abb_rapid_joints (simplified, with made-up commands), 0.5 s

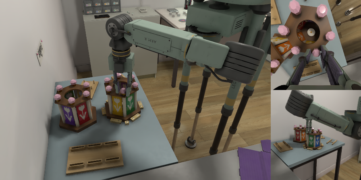R joints -52 110 72 124 63 93 66, 578 -97 159, 0 0 -100, -62 78 0, 31. Torso joints 618. Base. Camera 958 420 617, -53 -61 -59, -76 66 -1
MoveAbsJ [-52.0,109.8,71.8,123.7,63.5,93.1,65.7], v10, fine, tool0;
g_MoveTo 30.6;
Set_torso [617.9];
Set_base [0.0,0.0,0.0];

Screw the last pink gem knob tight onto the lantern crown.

MoveAbsJ [-52.2,110.5,72.0,123.6,63.2,92.6,-3.7], v10, fine, tool0;
Set_base [-0.1,0.0,0.0];
